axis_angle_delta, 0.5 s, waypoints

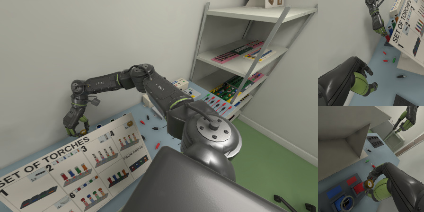R 557 -156 124, -1 0 -100, -1 100 0, 22, tips 15 29 124, 23 66 125, 6 65 125, -10 43 56, -22 42 51. L 557 195 232, 0 0 -100, -50 87 0, 13, tips 15 -27 124, 15 -66 125, 7 -44 74, -10 -40 66, -21 -39 60. Base. Head -59 44. Camera 67 -70 619, 37 -62 -70, -86 -51 0

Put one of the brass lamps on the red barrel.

right position: -0.4 -0.4 2.0; gripper: 3.6; thumb: 0.0 -0.8 0.0; index: 0.0 0.6 0.0; middle: 0.0 0.8 0.0; ring: 0.0 0.0 0.4; little: 0.0 -0.1 0.4
left position: 0.0 0.0 0.0; gripper: 1.2; thumb: 0.0 0.0 0.0; index: -0.1 0.0 0.0; middle: 0.0 0.0 0.0; ring: 0.0 0.0 0.0; little: 0.0 0.0 0.0
base: 0.0 0.0 0.0
head: 0.8 0.0
